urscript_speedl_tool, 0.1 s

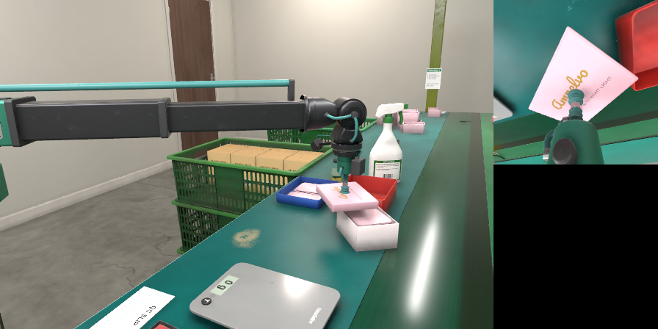R 222 304 800, 0 100 0, 64 0 77, 0. Camera 407, -1 27 96, 100 4 0

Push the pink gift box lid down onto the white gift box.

speedl(in_tool([-0.137, 0.016, 0.035, 0.00, 0.00, -0.03]), a=5)
rq_move(255)
